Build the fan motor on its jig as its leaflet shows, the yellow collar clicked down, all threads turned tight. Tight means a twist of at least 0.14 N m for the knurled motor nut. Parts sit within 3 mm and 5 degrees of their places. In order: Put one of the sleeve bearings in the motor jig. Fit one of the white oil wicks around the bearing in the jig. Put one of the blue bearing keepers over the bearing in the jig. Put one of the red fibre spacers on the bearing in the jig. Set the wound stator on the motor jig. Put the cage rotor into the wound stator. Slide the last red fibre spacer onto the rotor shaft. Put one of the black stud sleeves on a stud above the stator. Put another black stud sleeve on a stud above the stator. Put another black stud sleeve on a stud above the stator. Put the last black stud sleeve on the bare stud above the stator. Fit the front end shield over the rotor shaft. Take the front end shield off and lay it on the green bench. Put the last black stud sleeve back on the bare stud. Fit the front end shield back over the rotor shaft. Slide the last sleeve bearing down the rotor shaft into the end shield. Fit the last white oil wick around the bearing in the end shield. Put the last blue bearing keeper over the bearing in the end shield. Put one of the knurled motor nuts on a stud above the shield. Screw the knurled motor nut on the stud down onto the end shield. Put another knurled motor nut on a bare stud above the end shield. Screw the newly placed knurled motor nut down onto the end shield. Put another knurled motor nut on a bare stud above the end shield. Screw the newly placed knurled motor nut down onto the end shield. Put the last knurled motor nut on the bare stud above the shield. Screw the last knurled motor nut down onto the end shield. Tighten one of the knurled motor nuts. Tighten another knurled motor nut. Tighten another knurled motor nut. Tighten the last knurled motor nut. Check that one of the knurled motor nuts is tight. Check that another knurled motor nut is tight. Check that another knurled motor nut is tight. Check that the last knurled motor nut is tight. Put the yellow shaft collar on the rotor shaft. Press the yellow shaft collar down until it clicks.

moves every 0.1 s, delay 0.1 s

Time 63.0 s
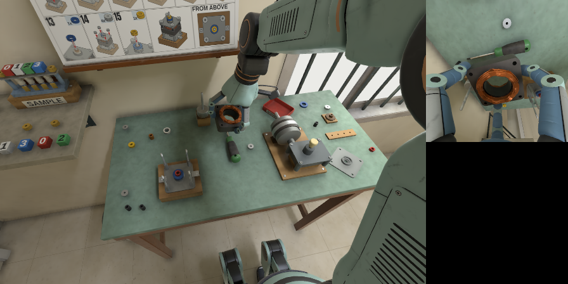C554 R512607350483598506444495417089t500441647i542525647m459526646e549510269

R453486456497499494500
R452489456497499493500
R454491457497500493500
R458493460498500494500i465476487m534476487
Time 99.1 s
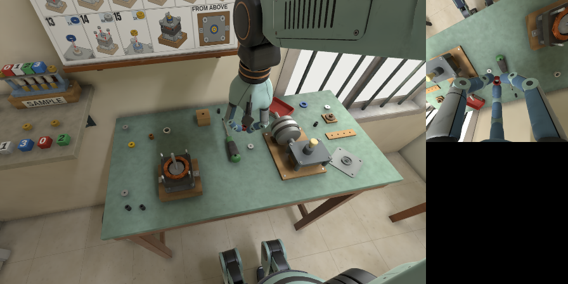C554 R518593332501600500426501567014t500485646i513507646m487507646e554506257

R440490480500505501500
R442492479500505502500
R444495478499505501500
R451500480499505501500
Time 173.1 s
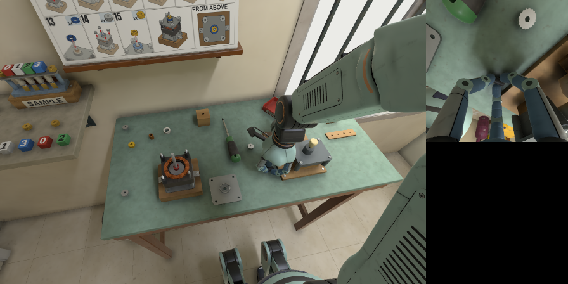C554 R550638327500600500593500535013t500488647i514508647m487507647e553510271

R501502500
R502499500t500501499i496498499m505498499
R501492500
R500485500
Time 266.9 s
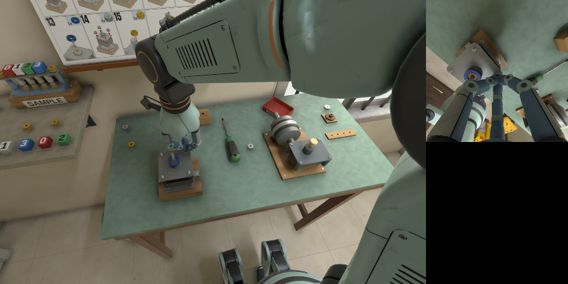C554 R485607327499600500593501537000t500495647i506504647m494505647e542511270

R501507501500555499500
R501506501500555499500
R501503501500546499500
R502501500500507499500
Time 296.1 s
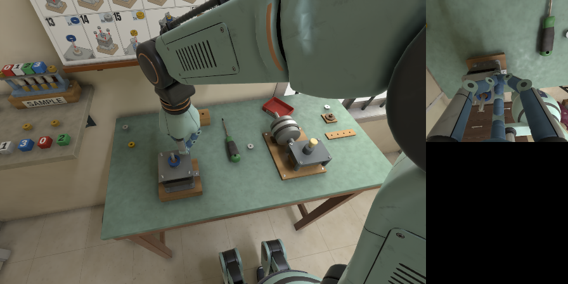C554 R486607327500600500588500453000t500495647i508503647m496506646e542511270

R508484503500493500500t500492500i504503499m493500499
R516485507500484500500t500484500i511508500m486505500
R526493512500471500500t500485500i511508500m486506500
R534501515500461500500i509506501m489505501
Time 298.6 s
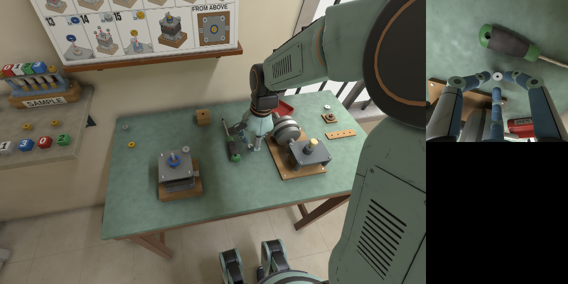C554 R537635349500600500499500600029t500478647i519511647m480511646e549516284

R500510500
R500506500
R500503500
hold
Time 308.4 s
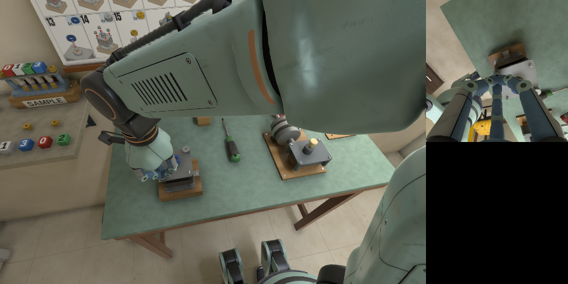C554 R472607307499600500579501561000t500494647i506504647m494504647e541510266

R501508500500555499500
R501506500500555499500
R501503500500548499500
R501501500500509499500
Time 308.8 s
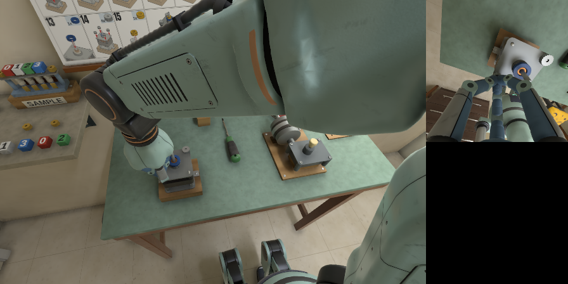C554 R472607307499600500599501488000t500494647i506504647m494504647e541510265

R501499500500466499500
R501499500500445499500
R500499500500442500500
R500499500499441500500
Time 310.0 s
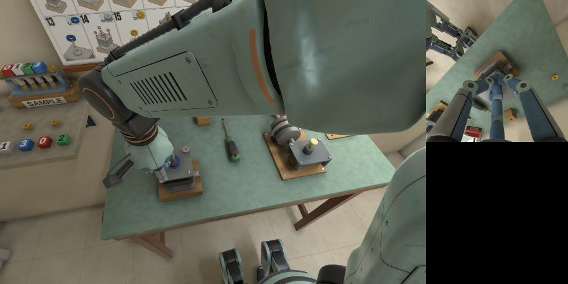C554 R472606307500600500433500574000t500494647i506504647m493504647e541510265

R500500500499441500500
R500500500499441500500
R500500500500442500500
R500500500500441500500
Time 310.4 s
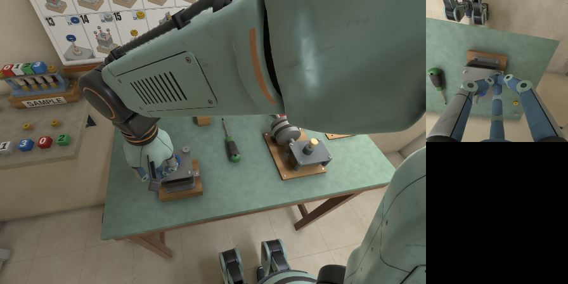C554 R472606307500600500400500497000t500494647i506504647m493505647e541510265

R500500500500441500500i495497497
R500500500500441500500
R500500500500440500500
R500500500500441500500
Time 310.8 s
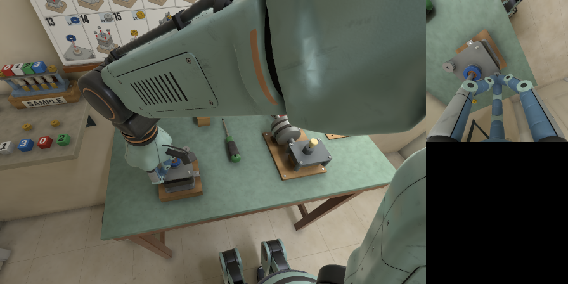C554 R472606307500600500439500421000t500494647i507505647m493505647e541510265

R500500500499441500500
R500500500499441500500m505497497
R500501500500445500500t500504497
R500500500500466500500
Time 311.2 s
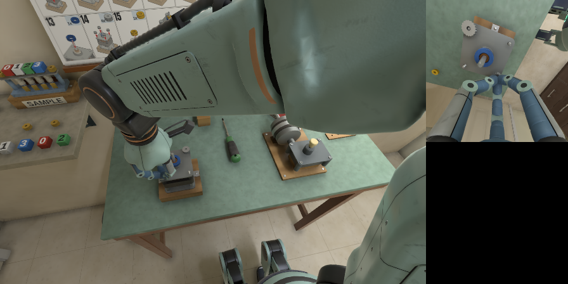C554 R472606307500600500520500402000t500494647i507505647m493505647e541510265

R500500500500488500500
Rt500504498
Ri495498497
R500500500500496500500
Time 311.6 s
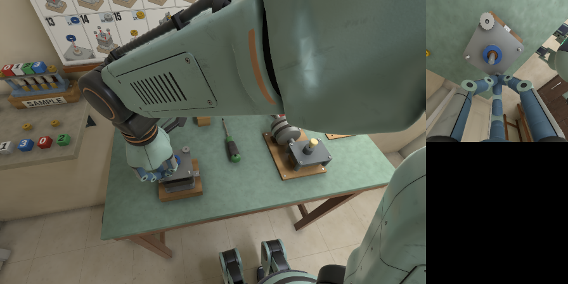C554 R472606307500600500530500405000t500493647i506504647m493504647e541510265

R500502500500475500500t500504498
R500504500500462500500
R500505500500492500500
R500507500500534500500t500507496i491495495m508496495
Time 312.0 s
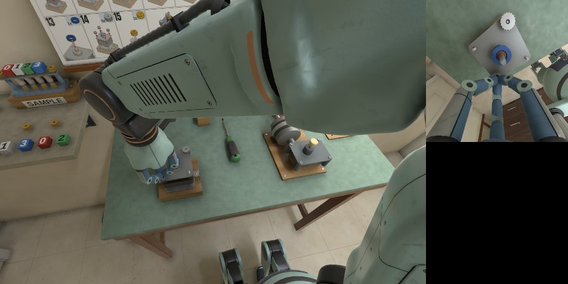C554 R472607307500600500555500417000t500494646i506505646m494504646e541510266

R500508500500555500500t500510495i488493493m512493493
R500508500500560500500
R500507500500560500500i488493493
R500507500500560499500
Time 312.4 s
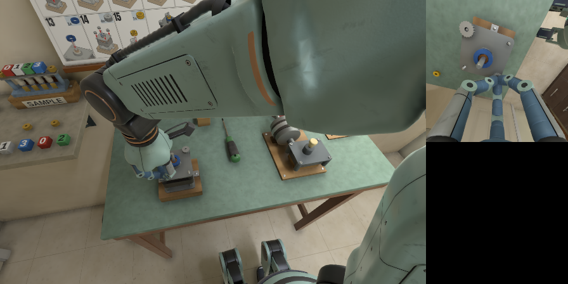C554 R472607307499600500476500403000t500494646i506504646m494504646e541510266

R500507500500560499500t500510495i487492493
R500507500500560500500
R500507501500561500500
R500507501500561500500
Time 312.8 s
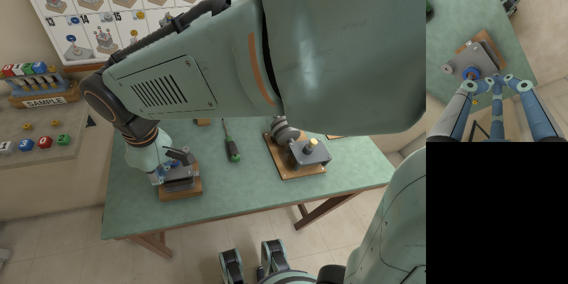C554 R472607307499600500410500456000t500495646i506504646m494505646e541510266

R500507501500561500500
R500507501500560500500
R501507501500560499500
R501507501500560499500
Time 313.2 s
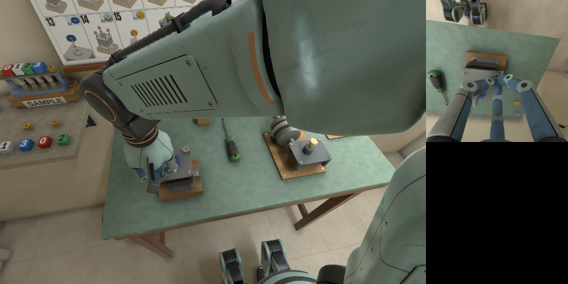C554 R472607307499600500409499542000t500495646i506504646m494505646e541510266

R501507501500560500500m511492493
R501507501500560500500
R501507501500561499500
R501507501500561499500
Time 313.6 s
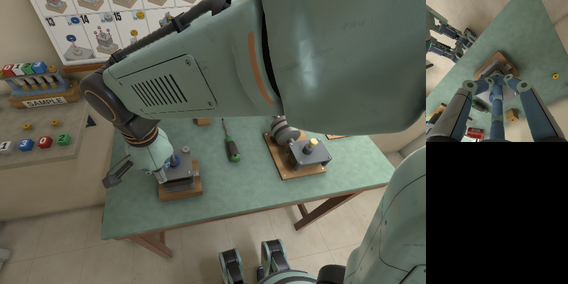C554 R472607307499600500474500597000t500495646i506504646m494504646e541510266

R502507500500560499500
R502508500500560500500
R502508500500561499500
R501507500500560499500
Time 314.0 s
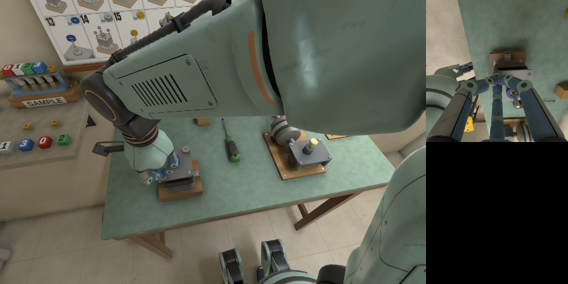C554 R472607307499600500558500582000t500494646i506504646m494504646e541510266

R501508500500560499500t500510495
R501507500500561499500
R501505500500561499500
R501503500500553500500
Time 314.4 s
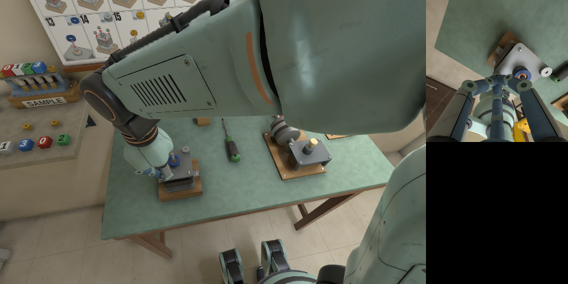C554 R472607307500600500600500508000t500494646i506504646m494504646e541510266

R501500499500512500500
R501498500499467499500
R500498500500446500500
R500499500500441500500
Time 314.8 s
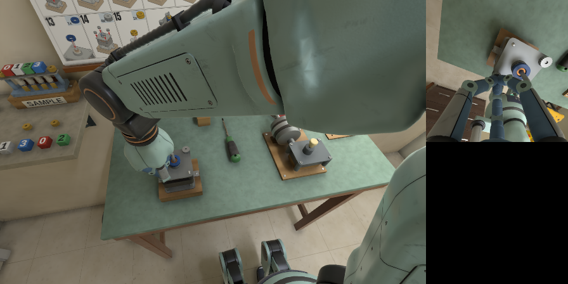C554 R472606307500600500595500532000t500494647i506504647m494504646e541510265

R500500500500441500500
R500500500499442500500
R500500500499442500500
R500500500500441500500
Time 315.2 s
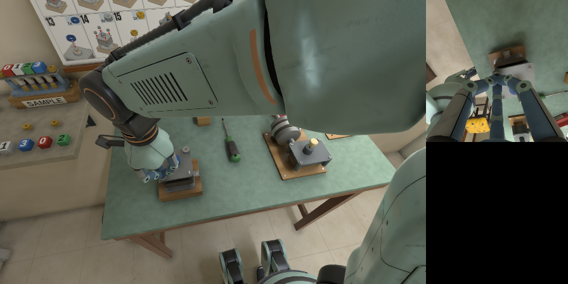C554 R472606307500600500536500593000t500494647i506504647m494504646e541510265

R500500500500441500500
R500500500500441500500t500504498i495497497m505497498
R500500500499441500500
R500500500499441500500
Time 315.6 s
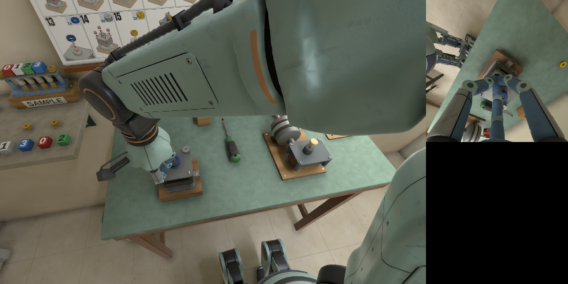C554 R472606307500600500451500587000t500494647i506504647m493504647e541510265

R500501500500441500500i495497497m505497497
R500501500500442500500
R500500500500441500500t500504498
R500500500500441500500
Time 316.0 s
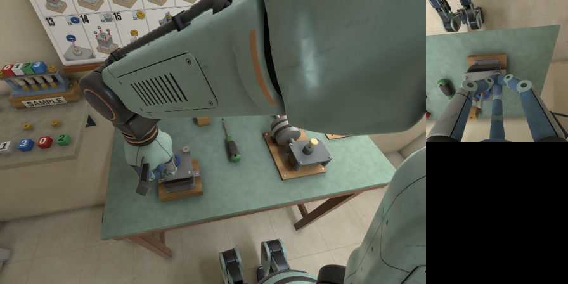C554 R472607307500600500402500518000t500494647i507505647m493505647e541510265

R500500500500442500500
R500500500499441500500
R500500500499441500500
R500500500500441500500
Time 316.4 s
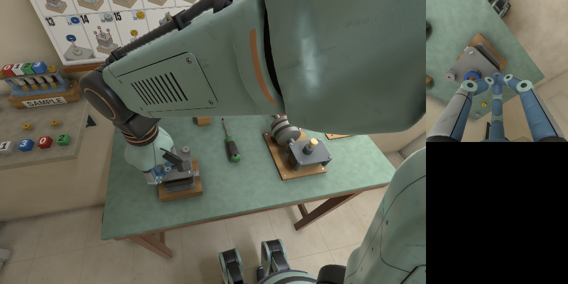C554 R472607307500600500423500436000t500494647i507505647m493505647e541510265

R500500500500441500500
R500500500500442500500
R500500500500441500500
R500500500500444500500
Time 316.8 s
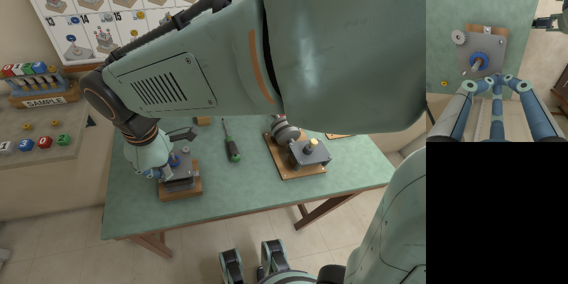C554 R472607307500600500500500400000t500494647i507505647m493505647e541510265

R500500500500465500500
R500500500500488500500
Ri495498497
Rm504498497
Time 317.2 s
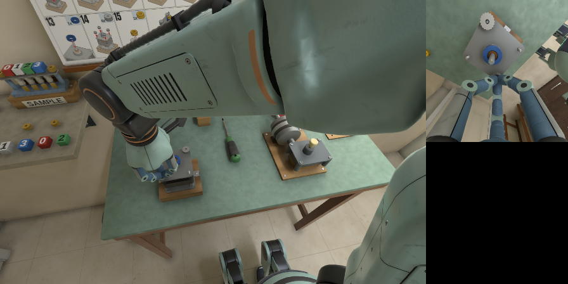C554 R472607307500600500531500405000t500494647i507505647m493505647e541510265

R500500500500496500500
R500502500500476500500
R500504500500462500500t500503498
R500506500500492500500
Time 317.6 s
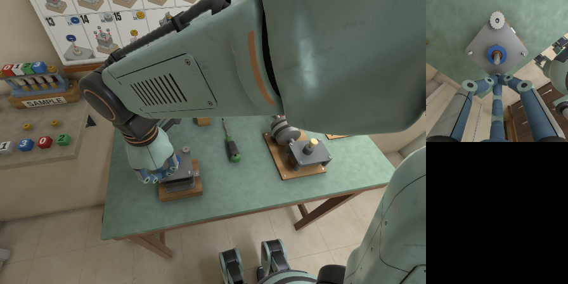C554 R472607307500600500558500419000t500494646i506505647m493505646e541510266

R500507500500534500500t500505498i494495497m507496497
R500507500500555500500t500508496i489493494m511493494
R500507500500560500500t500510495i488492493m512492493
R500508500500560500500
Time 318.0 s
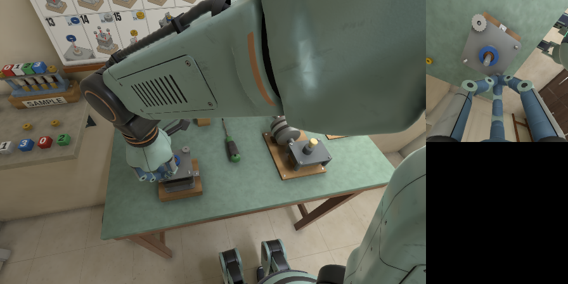C554 R472607307499600500497500400000t500494646i506505646m494505646e541510266

R500507501500560500500
R500507501500560499500
R500507501500560499500i487492493
R500507501500561500500
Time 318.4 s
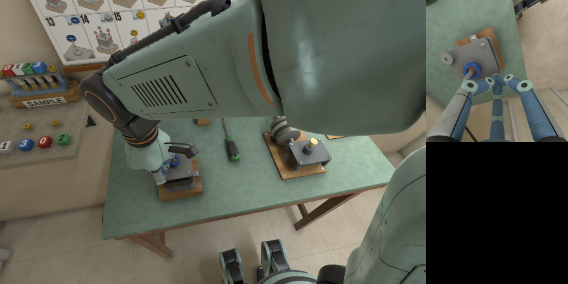C554 R472607307500600500422500438000t500495646i506505646m494505646e541510266

R500507501500561500500
R501507502500561500500
R501507502500561499500
R501507501500561499500
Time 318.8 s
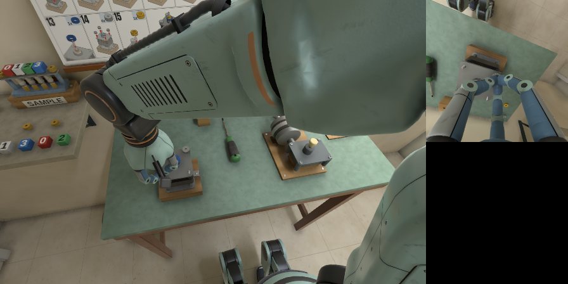C554 R472607307499600500402499521000t500495646i506504646m494505646e541510266

R501507501500560499500
R501507501500560500500
R501507501500561500500
R501507501500560499500
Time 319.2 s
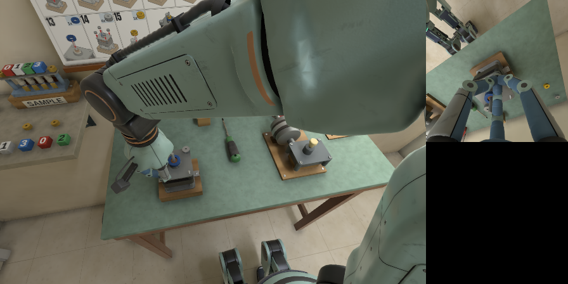C554 R472607307499600500454499589000t500495646i506504646m494505646e541510266

R502507501500560499500
R502507501500561499500
R502507500500561499500
R502507500500561499500
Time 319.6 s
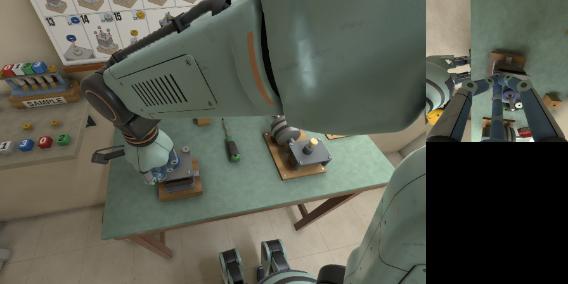C554 R472607307499600500539500592000t500495646i506504646m494504646e541510266

R502507500500560499500
R502507500500560499500
R501507500500560499500
R501505499500560499500
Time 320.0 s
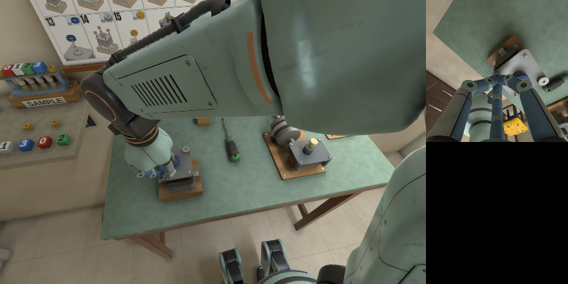C554 R472607307499600501596501529000t500494646i506504646m494504646e541510266

R501503499500552499500
R501500499499512500500
R501498500499468500500t500510495
R500498500500447500500
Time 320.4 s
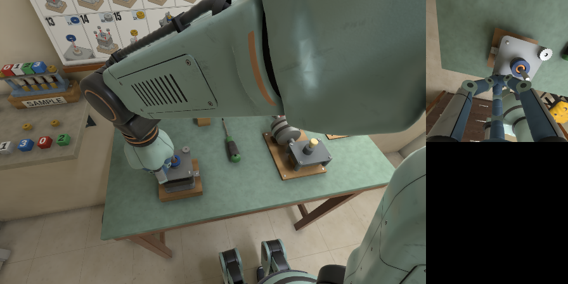C554 R472607307500600500599500512000t500494646i506504647m494504646e541510265

R500499500500443500500
R500500500500441500500m512492493
R500500500500441500500
R500500500499441500500
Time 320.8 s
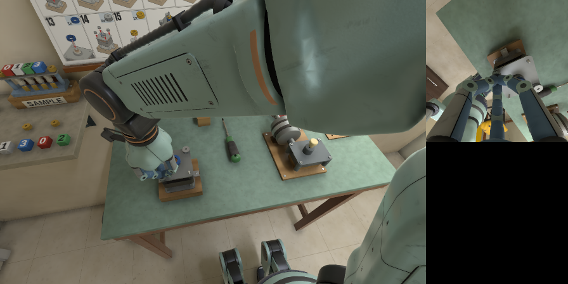C554 R472607307500600500556500583000t500494647i506504647m494504647e541510265

R500500500499441500500
R500500500500441500500t500505498i495496497m505497497
R500500500500441500500t500504498i495497497
R500500500500441500500
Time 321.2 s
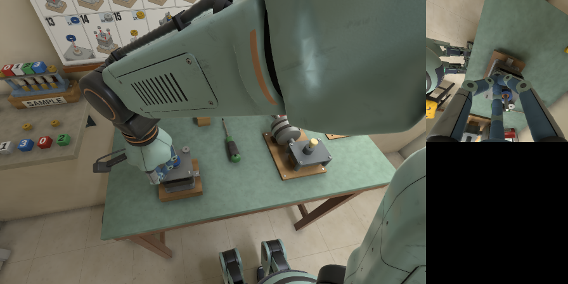C554 R472607307500600500471500596000t500494647i506504647m494504647e541510265

R500501500500441500500m505497497
R500500500499441500500
R500500500499441500500
R500500500500442500500
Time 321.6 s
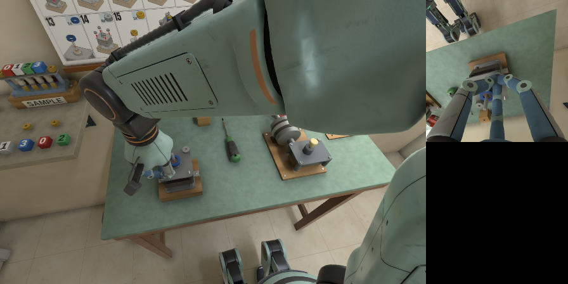C554 R472607307500600500408500539000t500494647i506504647m493505647e541510265

R500500500500441500500
R500500500500441500500
R500500500500441500500i495497497
R500500500500440500500t500504498
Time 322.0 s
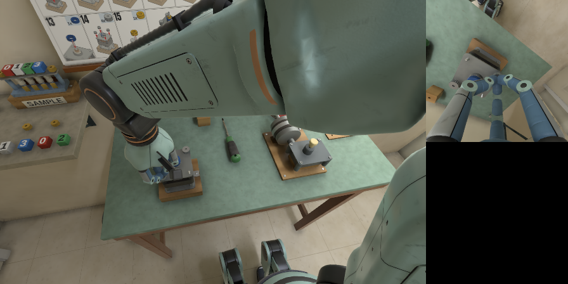C554 R472607307500600500411500454000t500494647i506504647m493505647e541510265

R500500500500441500500
R500500500500441500500
R500500500500441500500
R500500500500441500500
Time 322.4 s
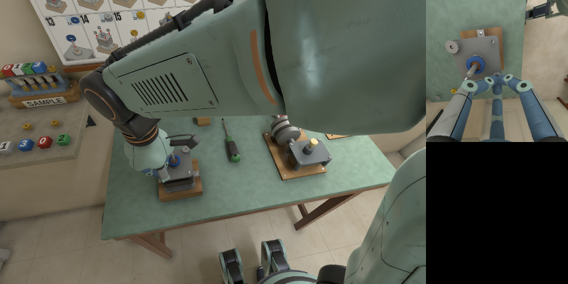C554 R472607307500600500479500402000t500494647i507504647m493505647e541510265

R500500500500445500500
R500500500500466500500
R500500500500488500500
hold
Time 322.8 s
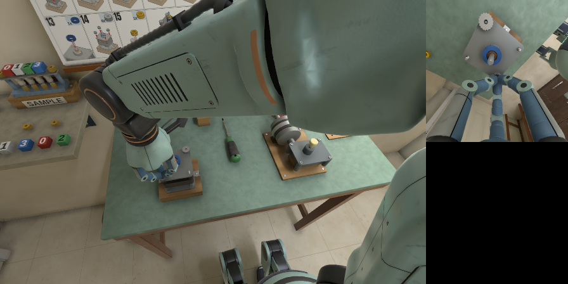C554 R472607307500600500531500405000t500494647i507504647m493505647e541510265

Ri495498497
R500501500500496500500
R500502500500476500500
R500504500500462500500
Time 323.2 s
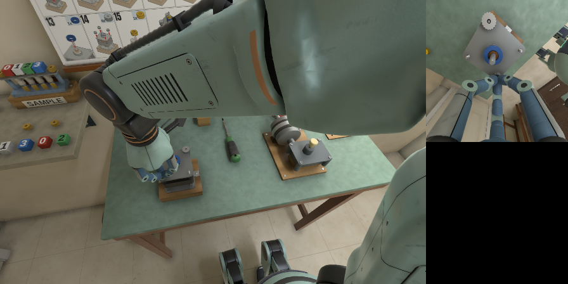C554 R472607307500600500545500411000t500494647i507505647m494505647e541510265

R500506500500492500500
R500507500500534500500t500505497i493496496m506496496
R500508500500555500500t500508496i489493494m510493494
R500508500500560499500t500510495i487492493m512492493
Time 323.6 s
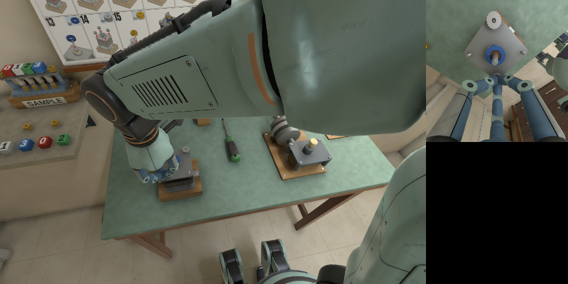C554 R472607307499600501519501402000t500494646i506505646m494505646e541510266

R500507500499560499500
R500507500499561500500
R500508500500561500500
R500508501500561499500i487492493
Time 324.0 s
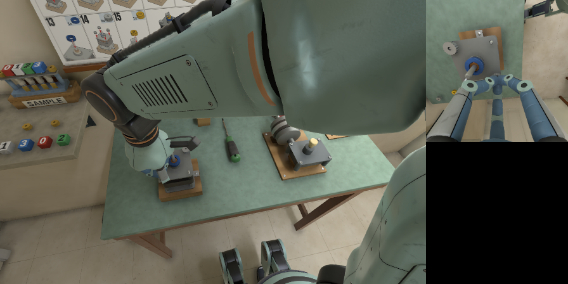C554 R472607307499600500437500423000t500495646i506504646m494505646e541510266

R500508501500560499500
R500508501500560500500
R500508501500560500500
R500508501500561499500
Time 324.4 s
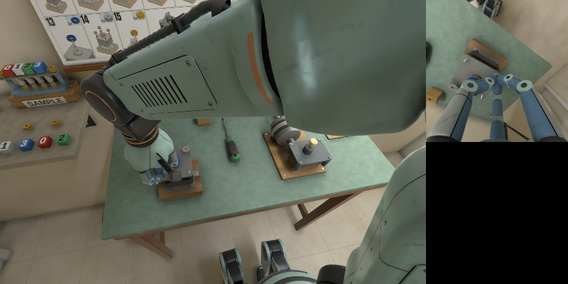C554 R472607307499600500400499499000t500495646i506504646m494505646e541510266

R501508501500561499500
R501508501500560499500t500510495
R501508501500560499500
R502508501500560499500
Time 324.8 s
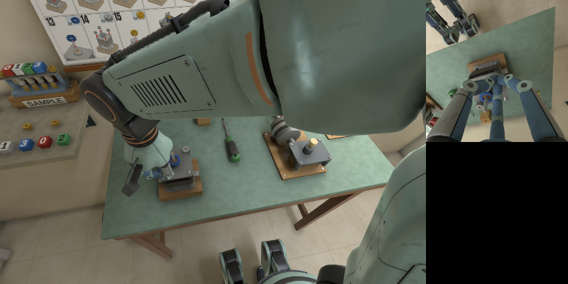C554 R472607307499600500435500576000t500495646i506504646m494505646e540510266

R502508501500560499500
R502508501500561499500
R502508500500561499500
R502508500500561499500t500508497i490494495m509494495
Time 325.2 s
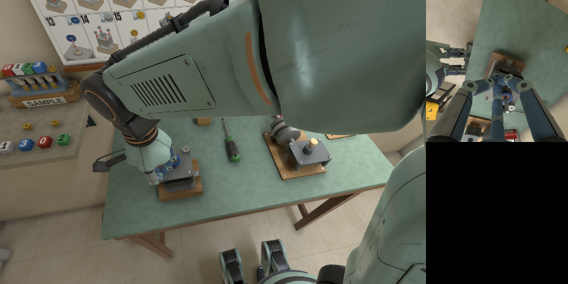C554 R472607307499600500517500599000t500495646i506504647m494505646e540510266

R502508500500561499500t500507497i491495496m507495496
R502508500500560499500
R502508500500560499500
R502508499500560499500
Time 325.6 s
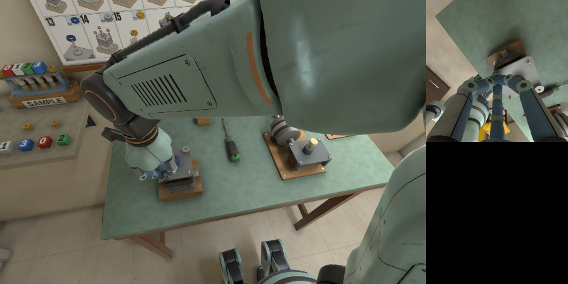C554 R472607307499600500587501550000t500495647i506504647m494505647e541510266

R501506499500561499500
R501503499499552499500i491494495m508494495
R501501499499512499500t500508496i490494494m509494494
R501499500500468500500i489494494m510493494
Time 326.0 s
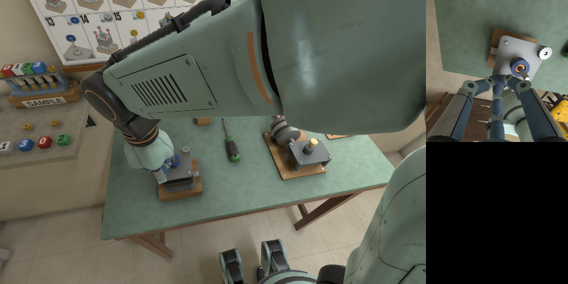C554 R472607307500600500600500493000t500494647i506504647m494504647e541510266

R500499500500446500500t500510495i488493493m511493493
R500499500500442500500i487492492m512492492
R500500500500441500500
R500500500500441500500
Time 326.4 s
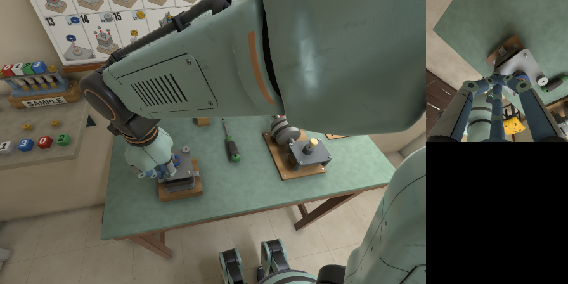C554 R472607307500600500572500569000t500494647i506504647m494504647e541510265

R500500500499441500500
R500500500499441500500
R500500500500441500500
R500500500500441500500t500505498i494496497m505496498
